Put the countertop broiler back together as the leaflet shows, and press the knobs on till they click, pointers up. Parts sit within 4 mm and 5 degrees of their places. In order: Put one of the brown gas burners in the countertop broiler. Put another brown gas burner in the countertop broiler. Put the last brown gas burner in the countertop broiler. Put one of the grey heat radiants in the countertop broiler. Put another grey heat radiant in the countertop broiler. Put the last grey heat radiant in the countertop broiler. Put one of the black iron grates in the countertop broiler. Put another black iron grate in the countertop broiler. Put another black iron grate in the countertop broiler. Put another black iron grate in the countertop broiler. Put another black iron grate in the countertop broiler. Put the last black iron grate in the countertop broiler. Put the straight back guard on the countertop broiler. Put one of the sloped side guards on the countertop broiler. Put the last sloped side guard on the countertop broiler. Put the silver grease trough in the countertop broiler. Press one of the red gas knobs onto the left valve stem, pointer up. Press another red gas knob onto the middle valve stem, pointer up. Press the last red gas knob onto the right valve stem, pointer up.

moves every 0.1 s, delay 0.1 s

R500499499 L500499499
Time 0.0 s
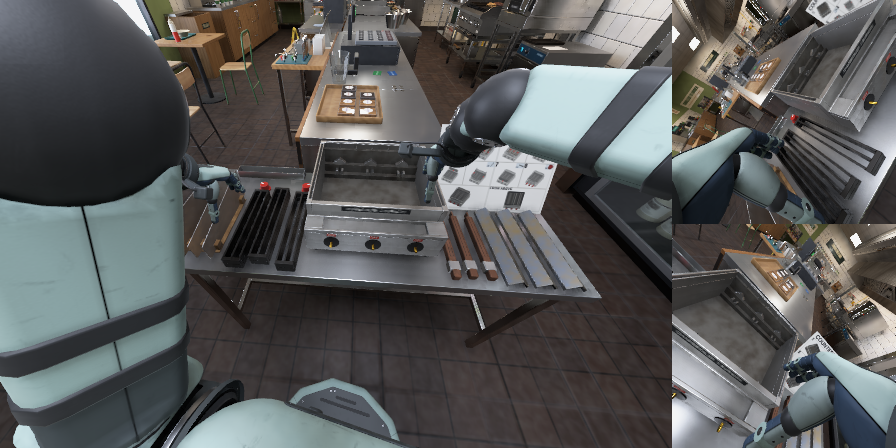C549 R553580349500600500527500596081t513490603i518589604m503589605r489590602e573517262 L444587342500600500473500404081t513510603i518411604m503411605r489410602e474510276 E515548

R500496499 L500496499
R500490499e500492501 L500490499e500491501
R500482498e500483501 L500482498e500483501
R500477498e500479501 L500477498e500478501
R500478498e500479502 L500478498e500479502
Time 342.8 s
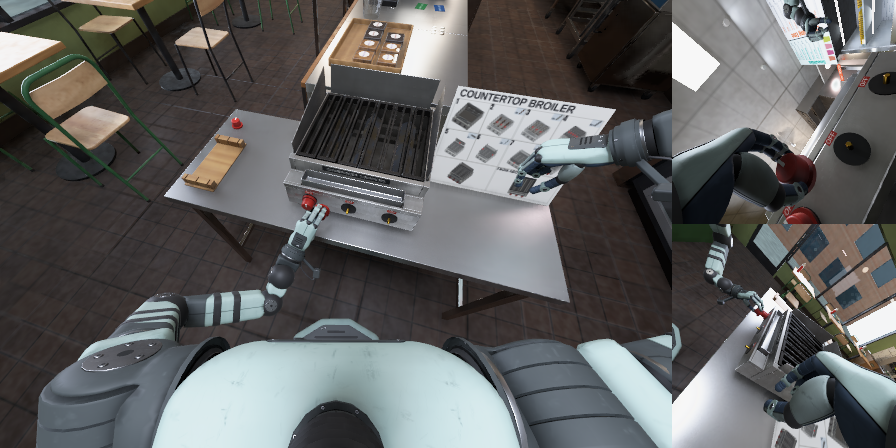C560 R596588321500600500418500558006t513526605i513553606m505537562r492534555e627556250 L496638336537513592472596498029t513482604i520440606m505440605r492464547e415633268 E500560

L534517493513501504500e541519501
L526513495510501503500
L516508498506500502500
L506503499
hold
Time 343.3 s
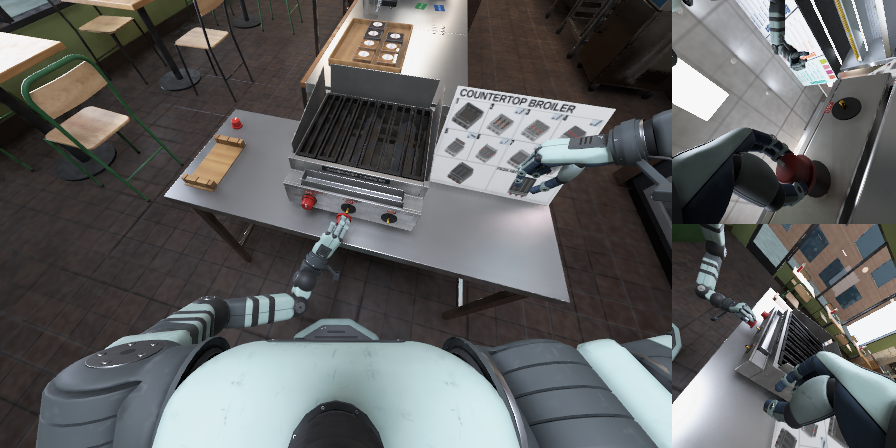C560 R596588321500600500418500558006t513526605i513553606m505537562r492534555e626556250 L508644334537500593467594513029t513482604i520440606m505440605r492464547e429639269 E500560

hold
L504500503502501500500
L508500506503501501500
L508500508503500501500
L505500508
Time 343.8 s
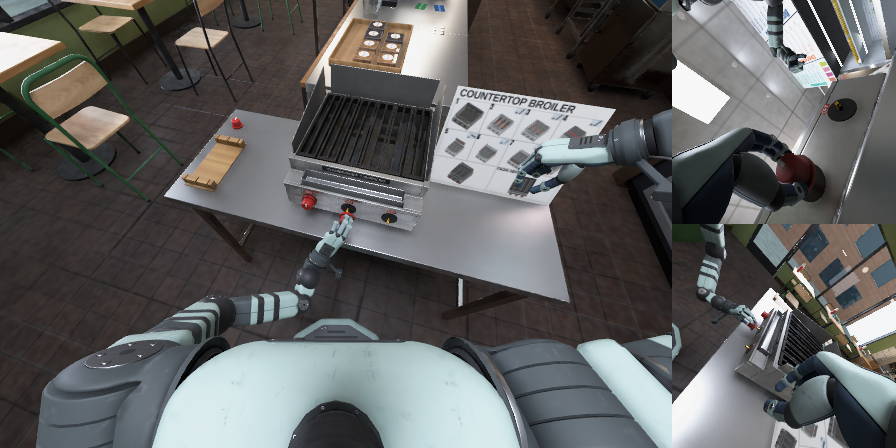C560 R596588321500600500418500558006t513526605i513553606m505537562r492534555e627556251 L511644336537498593467593516029t513482604i520440606m505440605r492464547e432639269 E500560

L503499507
L501499507
L501499507t502491499
Lt502490498m500503500
Lt501488498i499507498
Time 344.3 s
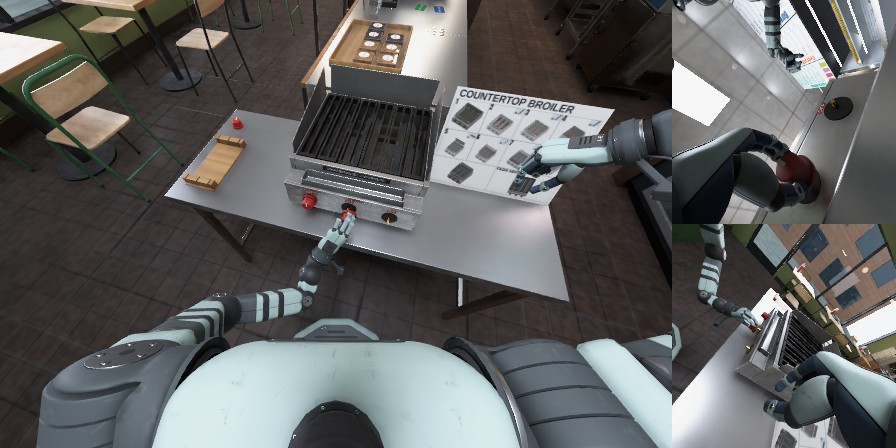C560 R596587321500600500418500558006t513526605i513553606m505537562r492534555e627556252 L512644338537497593467593517029t513482604i520440606m505441604r492464547e436639271 E500560

hold
hold
L499499501
L497499496
L497499491
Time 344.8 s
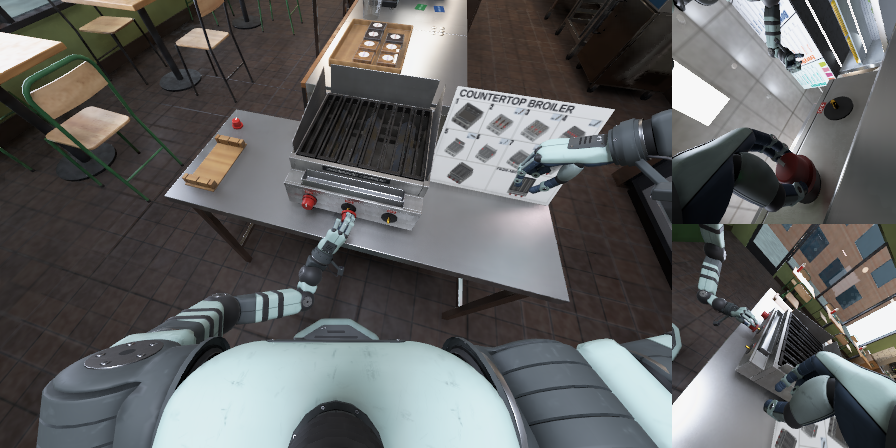C560 R596588321500600500418500558006t513526605i513553606m505537562r492534555e627556251 L512644337537497593466593516028t513481604i520440605m505441605r492464547e435639270 E500560

L496499487
L496499488
L497499493
hold
hold
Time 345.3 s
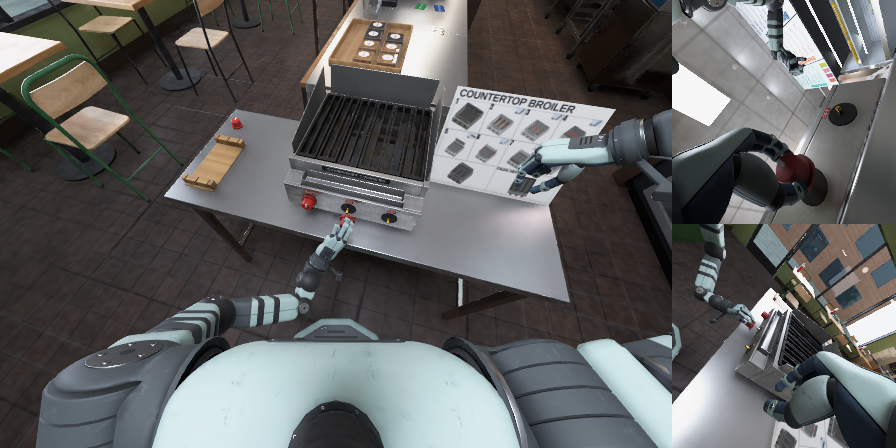C560 R596587321500600500418500558006t513526605i513553606m505537562r492534555e627556251 L510644333537497593467593516028t513481604i520440605m505441605r492464547e432639269 E500560

hold
hold
L498498504499499498500
L497498509498499497500
L498498510498499497500
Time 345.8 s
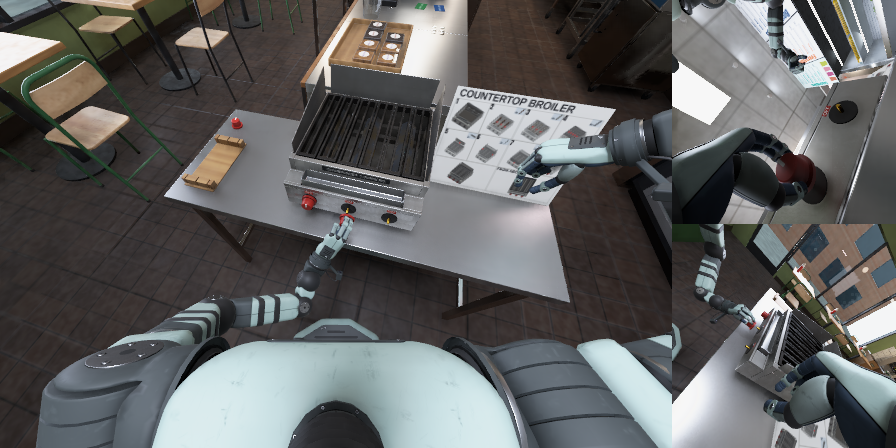C560 R596588321500600500418500558006t513526605i513553606m505537562r492534555e627556251 L510644335536498593468594515028t513481604i520440605m505441605r492464547e433639269 E500560

L500499509
L501499508
L501499506
L500499503
Lt501492498i499506499m500502500
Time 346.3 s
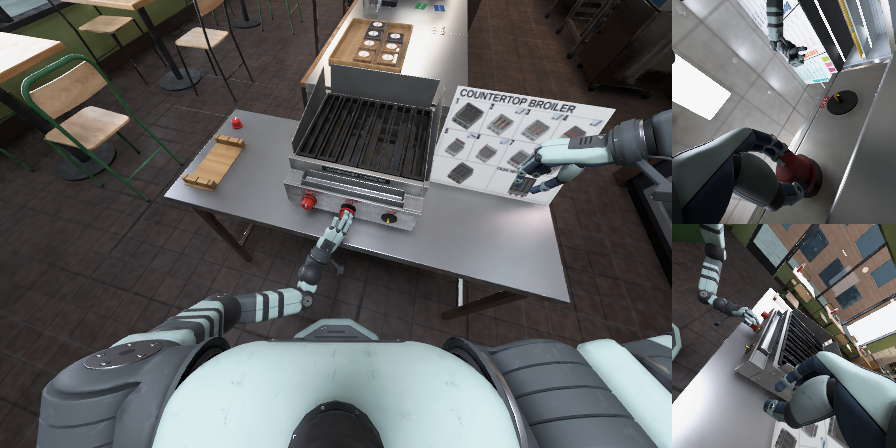C560 R596588321500600500418500558006t513526605i513553606m505537562r492534555e627556250 L510644339536498593469594514028t513481604i520440605m505440605r492464547e435639270 E500560

hold
hold
L501499504
L502499509
L502499510
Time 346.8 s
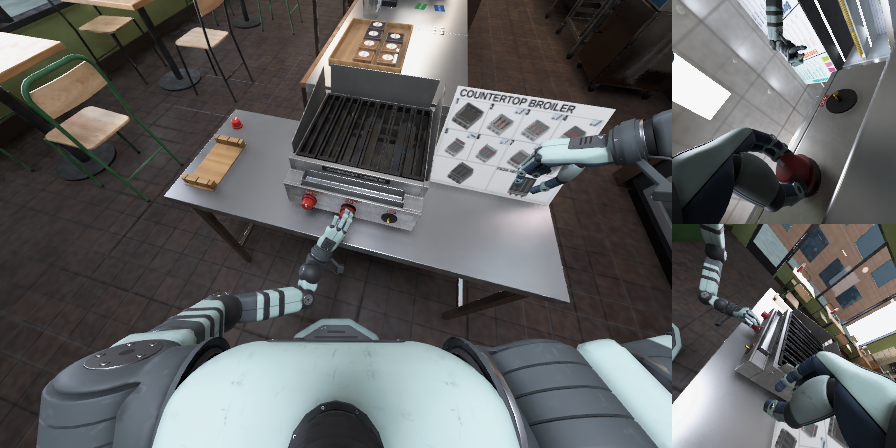C560 R596588321500600500418500558006t513526605i513553606m505537562r492534555e627556251 L511643341536498593470594514029t513481604i520440605m505440605r492464547e436639271 E500560

L502500508
L501500507
Lt502490499
L501500507500499500500t502489498i499507498m500503500
hold
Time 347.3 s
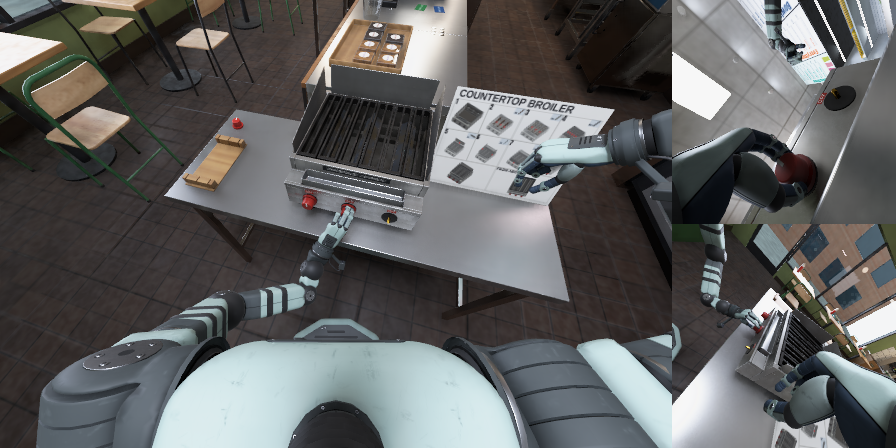C560 R596587321500600500418500558006t513526605i513553606m505537562r492534555e627556252 L512643343536497593470594514028t513481604i520440605m505440604r492464547e438639273 E500560

Lt501489498i499507499m500505499
L501499506
L500499504
L499499501
L499499499e498501496
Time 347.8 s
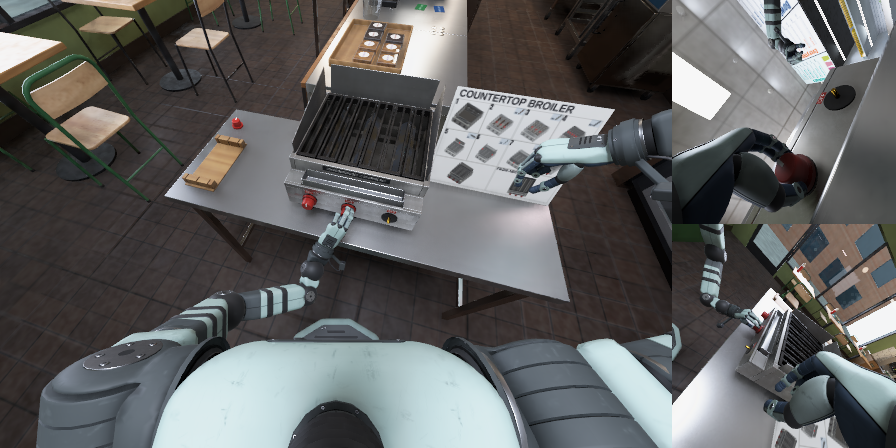C560 R596588321500600500418500558006t513526605i513553606m505537562r492534555e627556251 L511643342535498594469594514028t513481604i520440605m505441604r492464547e438639272 E500560

L498499497
L498500496
Lt501491499i499506499
Lt501490498i499507498
hold
Lt501492498i499506499m500504499
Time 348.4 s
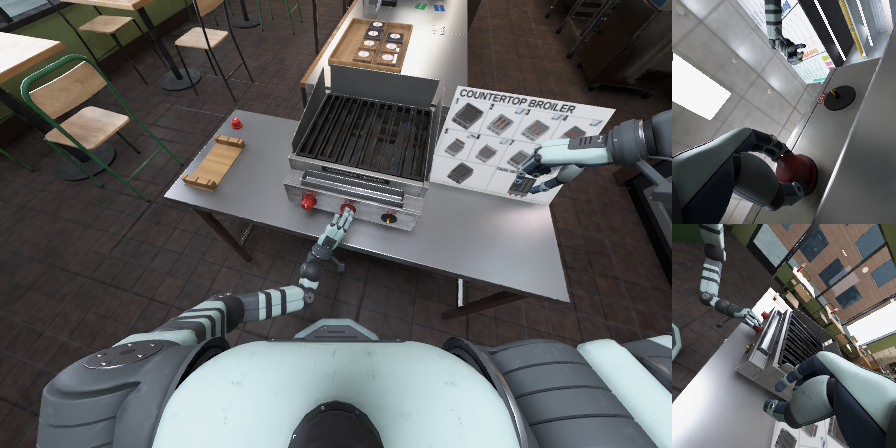C560 R596588321500600500418500558006t513526605i513553606m505537562r492534555e626556250 L511644341535498594469594514028t513481604i520440606m505441605r492464547e437640270 E500560

Lt500497500i500502500m500501500
Lt500501500i500499500m500499500
hold
Lt500501500i500499500m500499500
Lt500501500i500499500m500499500
L499499499t500503500i500497500m500497500
Lt500506500i500493500m500493500r500501502
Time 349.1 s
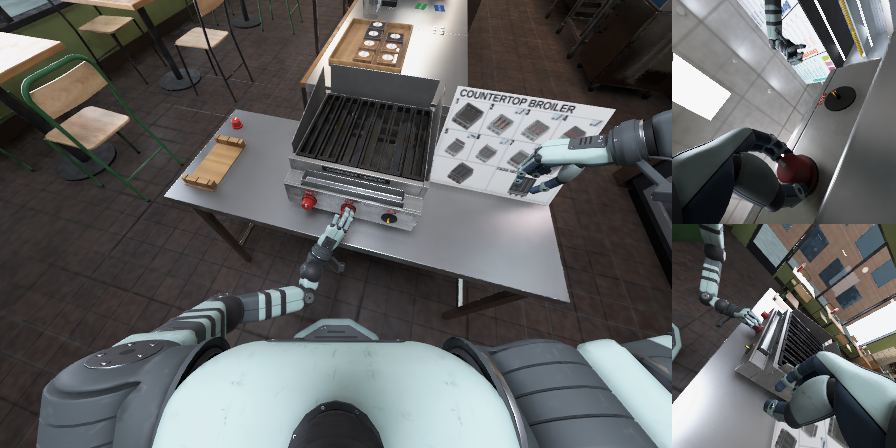C560 R596588321500600500418500558006t513526605i513553606m505537562r492534555e627556250 L511644341535498594469594514033t512483605i520437606m505439605r492464547e437640270 E500560

Lt500507500i500493500m500492500r500502505
Lm500495500r500502505
Lr500501505
Lr500500504
hold
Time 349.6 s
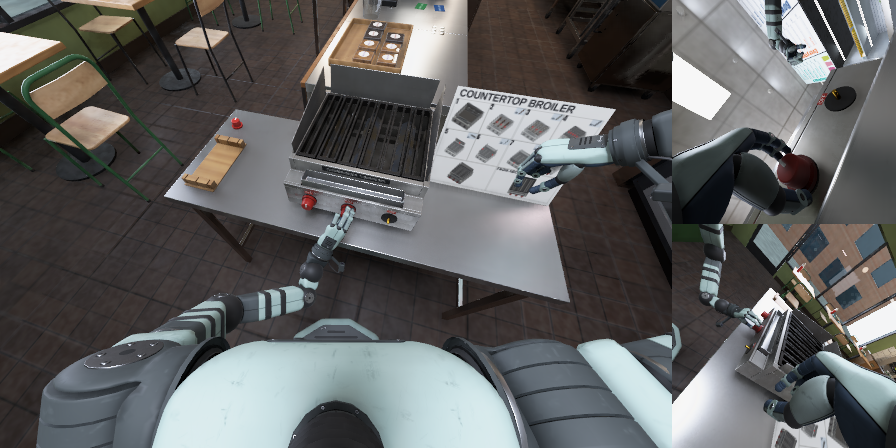C560 R596588321500600500418500558006t513526605i513553606m505537562r492534555e627556250 L511644341535498594469594514047t512490604i520430606m505431605r492466552e437640270 E500560

hold
L496499489
L491499479
L478497479496500500500
L464494485492500501500
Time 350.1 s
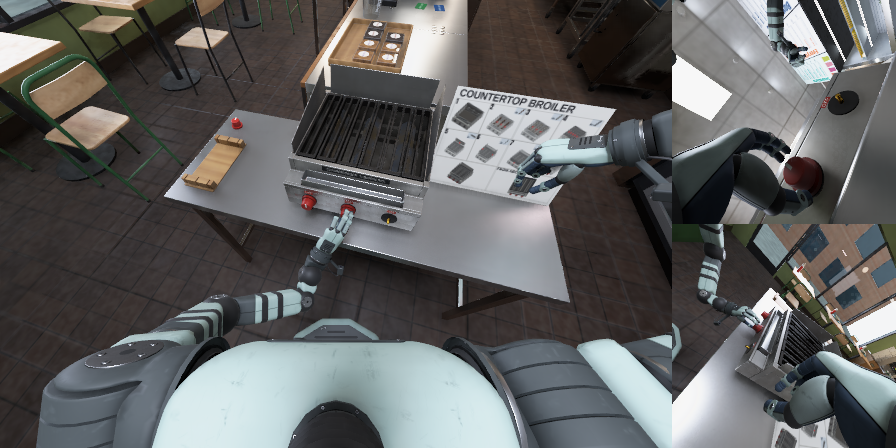C560 R596588321500600500418500558006t513526605i513553606m505537562r492534555e626556250 L509643337535498594469594514048t512491604i520430606m505431605r492466555e434640269 E500560

L452492494489500502500
L448493502487500502500e444474494
L446495506486500503500e447469491
L445497507485500503500e450465491
L445498509484500503500e454460491
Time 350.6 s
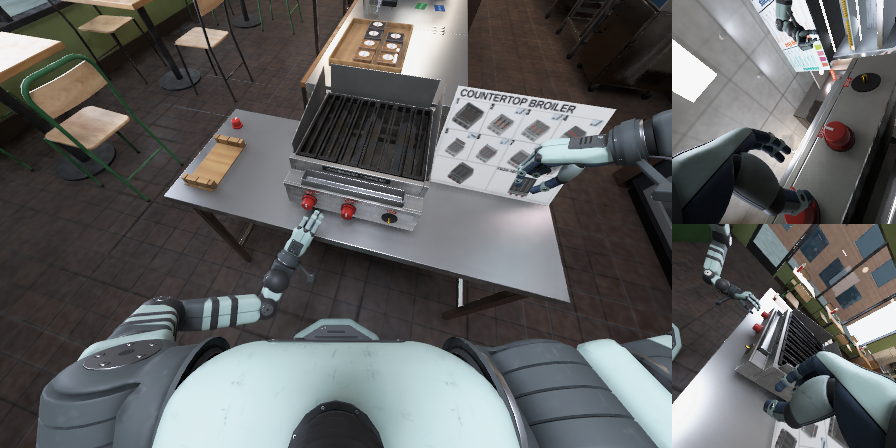C560 R596588321500600500418500558006t513526605i513553606m505537562r492534555e627556250 L486641335535518592466594494048t512491604i520430606m505431605r492466555e407628266 E500560

L446499511484500504500e460458490
L445498513483499504500e464455489
L447498514482498504500e469455488
L449497515482498504500
L452497516482498504500
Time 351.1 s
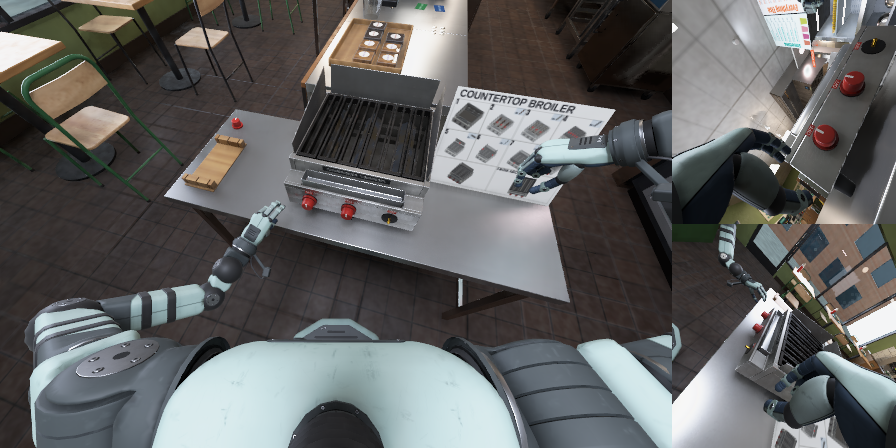C560 R596588321500600500418500558006t513526605i513553606m505537562r492534555e627556250 L458642341532548582459585466048t512491604i520430606m505431605r492466555e386606261 E500560

L455497518482498504500
L459497519482497505500
L463498520482497505500i500501500
L466498520482497505500
L470498522482497505500
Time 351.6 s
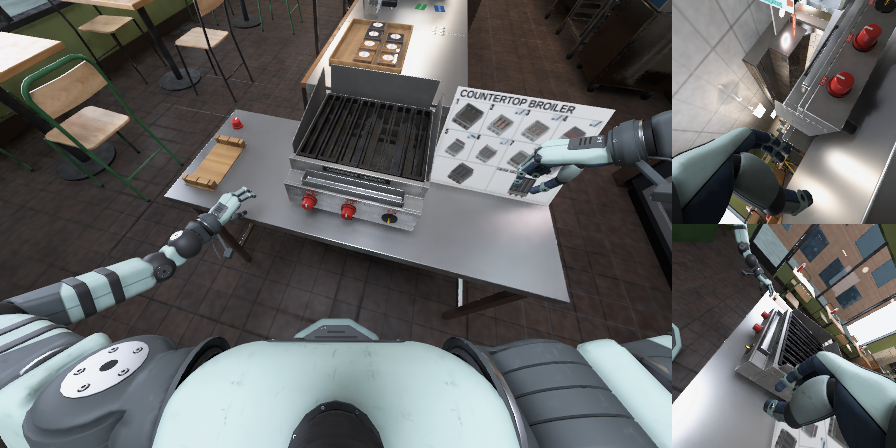C560 R596588321500600500418500558006t513526605i513553606m505537562r492534555e627556251 L436642351524574562454565440048t512491604i520430606m505431605r492466555e379588256 E500560

L473498523482497505500
L477498524482497505500
L481499525482497505500
L484499527482497506500e512501533
L487500527482497506500e517501539
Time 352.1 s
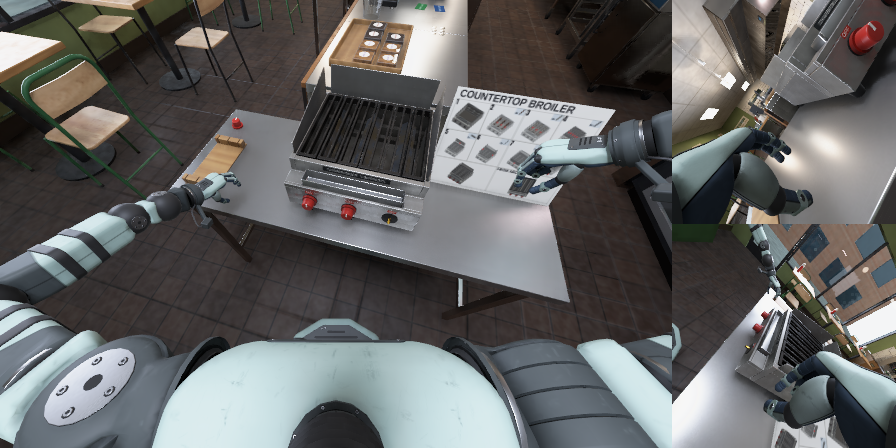C560 R596588321500600500418500558006t513526605i513553606m505537562r492534555e627556251 L422642363514592536453538420048t512491604i520431606m505431605r492466555e380584264 E500560

L491500528483497506500e523499546
L495499527484497506500
L498499522486498505500
L498498516490498504500
L499498508495499503500
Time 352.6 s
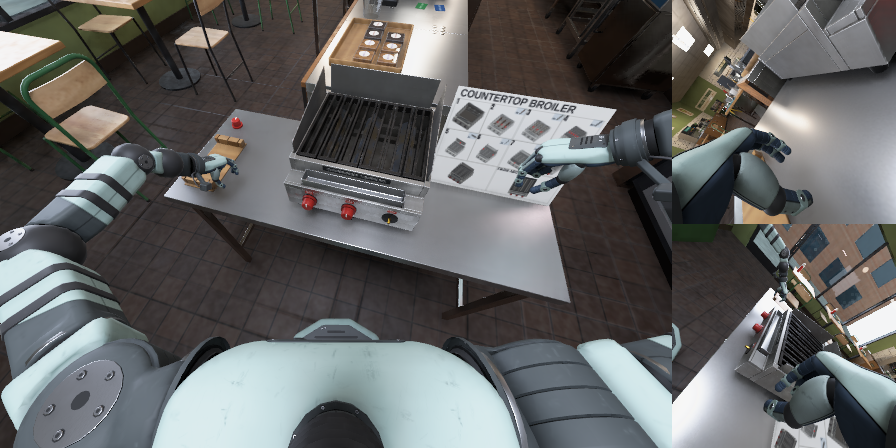C560 R596587321500600500418500558006t513526605i513553606m505537562r492534555e627556250 L417642378502600506455507411048t512491604i520431606m505431605r492466555e394581288 E500560

hold
L499500498
hold
hold
hold
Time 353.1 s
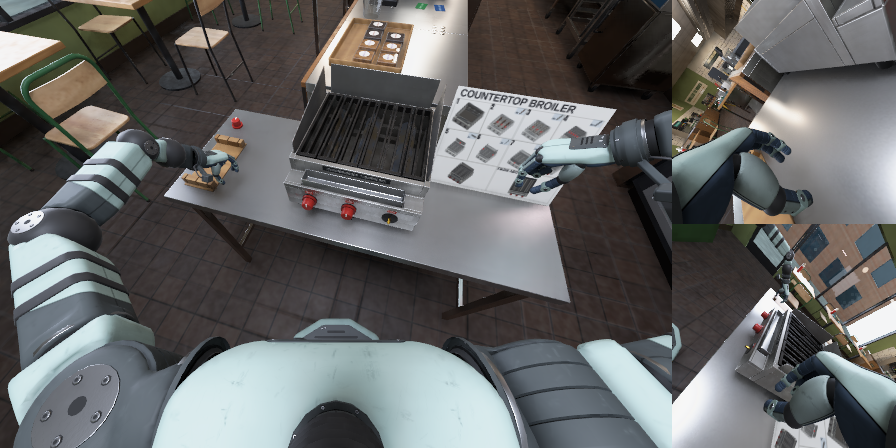C560 R596587321500600500418500558006t513526605i513553606m505537562r492534555e627556250 L417642379500600504455503411048t512491604i520431606m505431605r492466555e396580290 E500560

hold
L501500499
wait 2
L500499499
hold
B502501500
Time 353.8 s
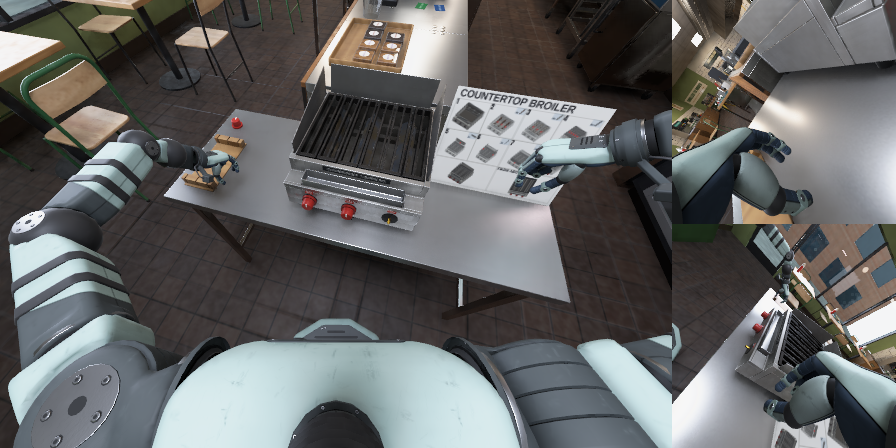C560 R596587321500600500418500558006t513526605i513553606m505537562r492534555e627556250 L417642379500600504455503411048t512491604i520431606m505431605r492466555e396581290 E500560

B507503499
B515507498
B524511497
B532515497
B538518496
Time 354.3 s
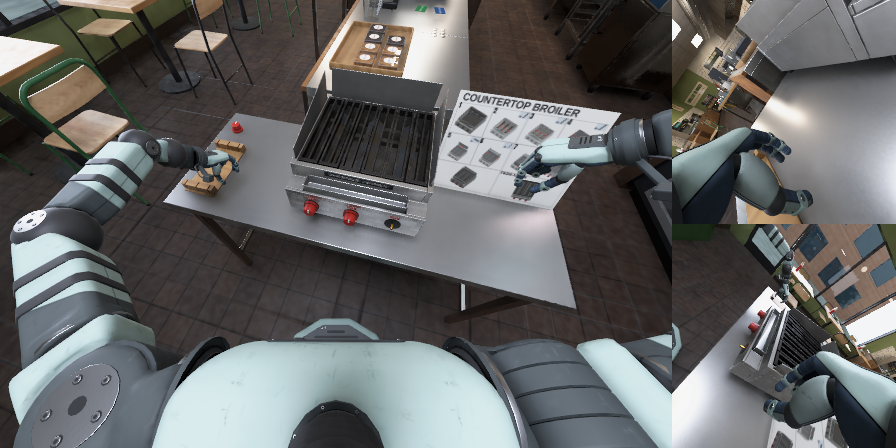C560 R596588321500600500418500558006t513526605i513553606m505537562r492534555e627556250 L417642380500600504455503411048t512491604i520431606m505431605r492466555e396581290 E500560

B544521496
B549523495
B554524494
B557525494
B559526494
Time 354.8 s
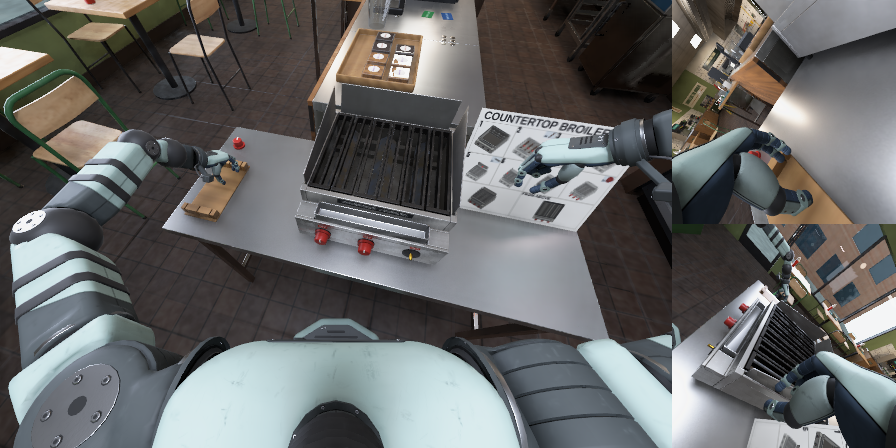C560 R596587321500600500418500558006t513526605i513553606m505537562r492534555e628556248 L417642379500600504455503411048t512491604i520431606m505431605r492466555e397581287 E500560

B558527494
B558527493
B556526494
B553524495
B548522495
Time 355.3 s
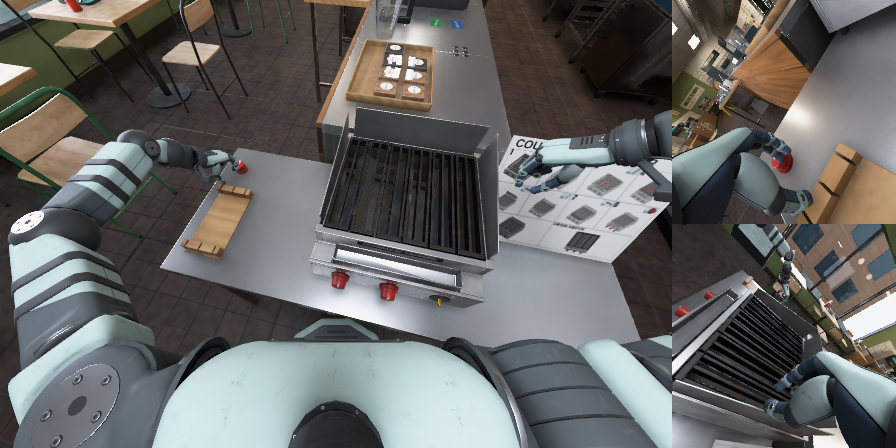C560 R596587320500600500418500558006t513526605i513553606m505537562r492534555e627556250 L417642379500600504455503411048t512491604i520431606m505431605r492466555e396580289 E500560

B543520495
B537517496
B530514497
B523510498
B515507498
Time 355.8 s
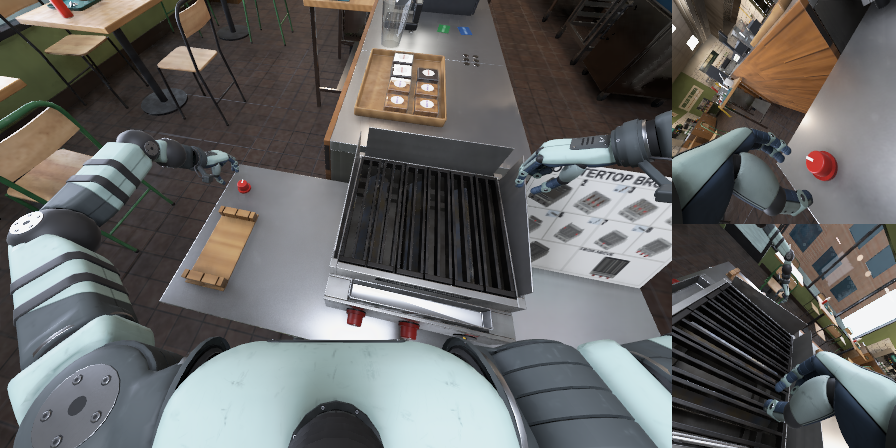C560 R596587320500600500418500558006t513526605i513553606m505537562r492534555e628556248 L417642378500600504455503411048t512491604i520431606m505431605r492466555e396580287 E500560

hold
hold
hold
L510502499500496500500
L518508501500493500500
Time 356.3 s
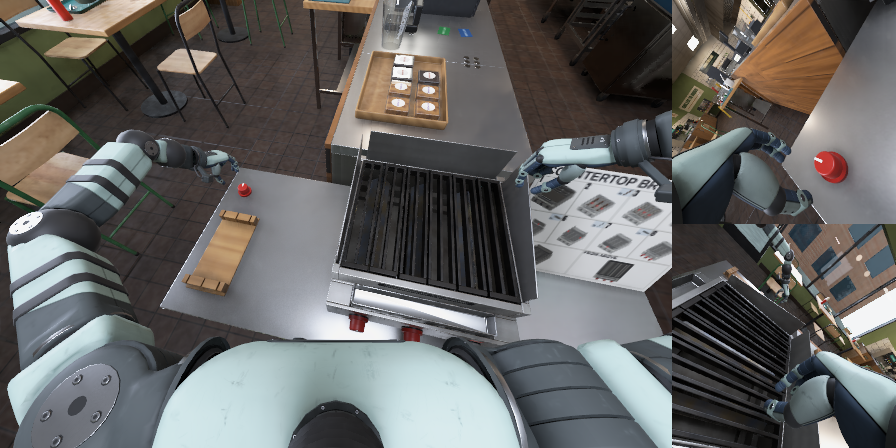C560 R596587321500600500418500558006t513526605i513553606m505537562r492534555e627557250 L417642379500600504456503410048t512491604i520431606m505431605r492466555e395580290 E500560

L517517501500493500500
L510523499
L504525498500498500500
L500522498
L499518499
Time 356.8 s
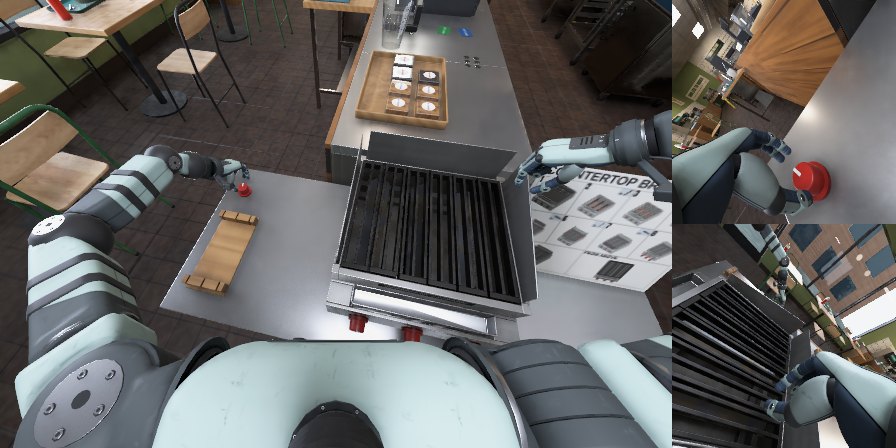C560 R596587321500600500418500558006t513526605i513553606m505537562r492534555e627556250 L423653379500600503464503407048t512491604i520431606m505431605r492466555e397586290 E500560

L500516499
L500509499
hold
L499500499
hold
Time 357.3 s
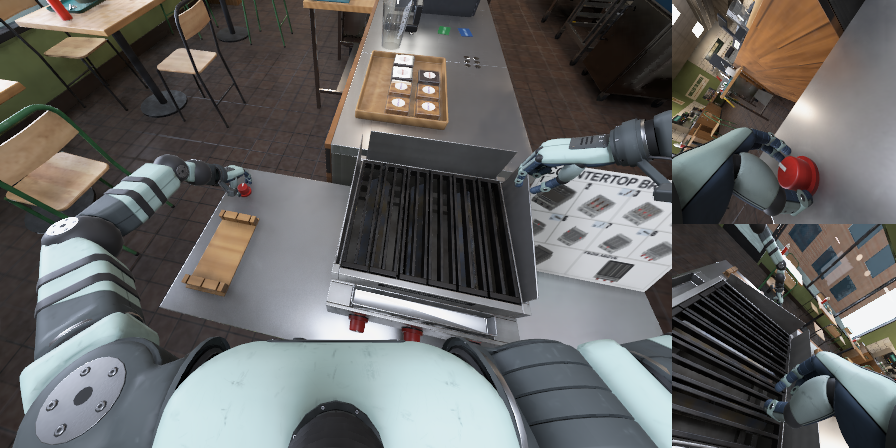C560 R596587321500600500418500558006t513526605i513553606m505537562r492534555e627556250 L423658379500600503464503407048t512491604i520431606m505431605r492466555e398588291 E500560

L500499499
Lt500498500i500501500m500502500
Lt500495500i500505500m500505500
Lt500491500i500508500m500508500
Lt500490500m500505500
Lt500496500i500506500m500505500
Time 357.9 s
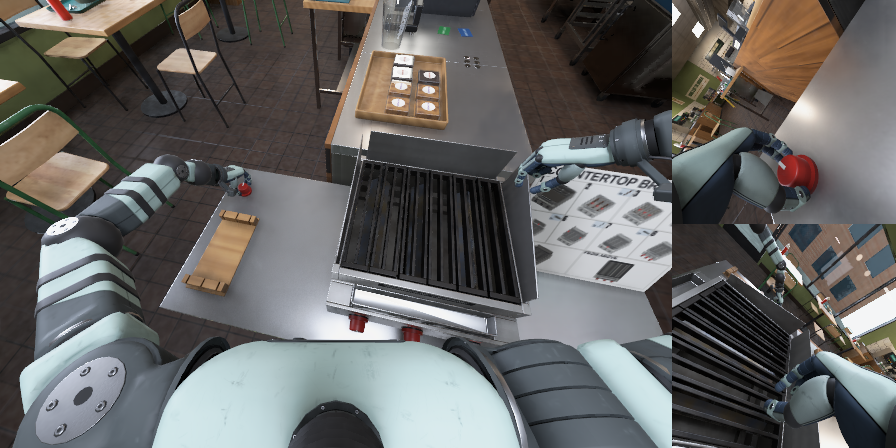C560 R596587321500600500418500558006t513526605i513553606m505537562r492534555e627556250 L423658379500600503464503407033t512483605i520438606m505438605r492466555e398588291 E500560

Lt500496500i500505500m500505500
Lt501498499i499503499m500501499
Lt501493499i499504499m500501499r500500499
Lt501488497i499505498m500503498r500500497
Lt501489498m500503499
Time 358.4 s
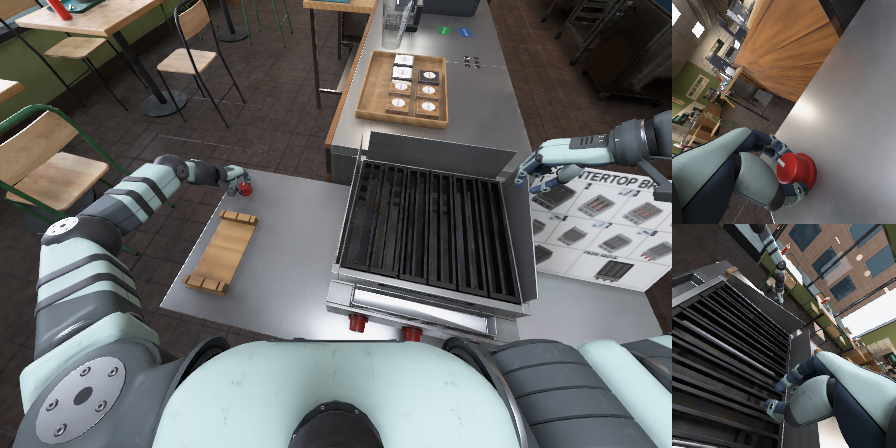C560 R596587321500600500418500558006t513526605i513553606m505537562r492534555e627556250 L423658379500600503464503407029t512481604i520440606m505440604r492466554e398588291 E500560

Lt501489498i499508499m500504500r500500498
Lt501490498i499508499r500500498
Lm500504499r500500498
Lr500500498
hold
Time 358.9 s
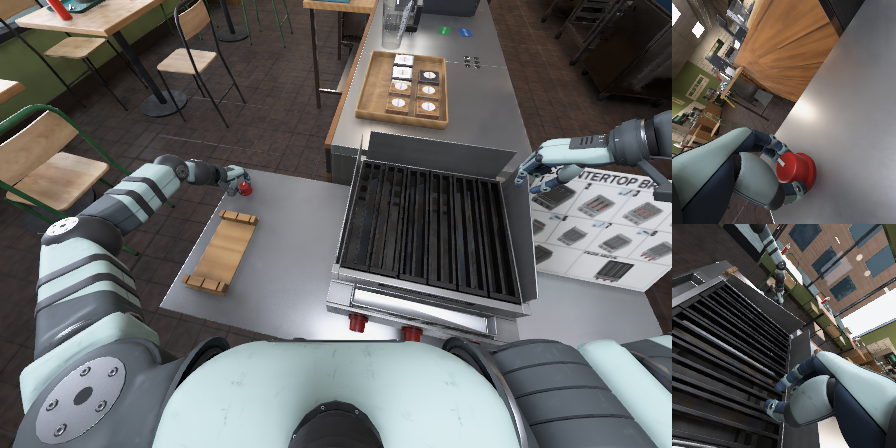C560 R596587321500600500418500558006t513526605i513553606m505537562r492534555e627556250 L423658379500600503464503407027t512480604i520439606m505441605r492466550e398588291 E500560

Lr500500498
hold
hold
L499499500r500499499
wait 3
L499490498500500499500r500499499
